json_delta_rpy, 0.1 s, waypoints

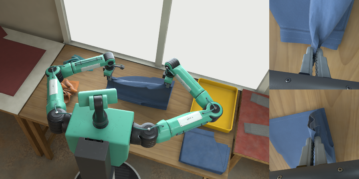R 540 -334 226, -1 0 -100, -98 18 1, 4. L 619 81 112, 0 0 -100, -98 18 0, 6. Base. Camera -662 -251 1780, 59 7 -81, 16 -99 3

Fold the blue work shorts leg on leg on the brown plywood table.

{"right": {"position": {"x": 20.1, "y": -3.8, "z": -12.9}, "rotation": {"roll": -0.3, "pitch": -0.1, "yaw": -0.2}, "grip": 0.00}, "left": {"position": {"x": 4.9, "y": -0.2, "z": -4.5}, "rotation": {"roll": 0.5, "pitch": 2.2, "yaw": 0.1}}, "base": {"forward": 0.5, "left": 0.0, "turn_left": 0.0}}
